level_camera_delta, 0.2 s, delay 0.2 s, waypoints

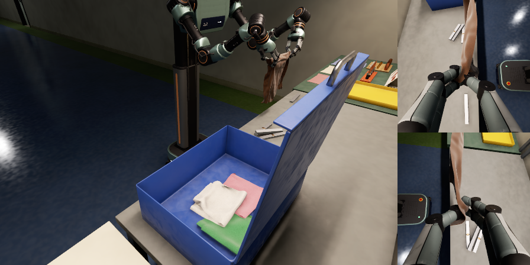R 370 329 1172, 52 79 34, 73 -20 -66, 0, tips 0 0 143, 12 4 147, -12 3 148. L 515 329 1332, -28 79 -55, -72 20 66, 0, tips 0 -10 140, 12 3 144, -12 4 143. Base. Camera 1458, 0 54 84, 100 0 0

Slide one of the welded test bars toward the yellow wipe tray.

R480521534501500501500t500527480i500476485m500473484 L479522533501500501500t500484487i500517488m500516490 B501500500
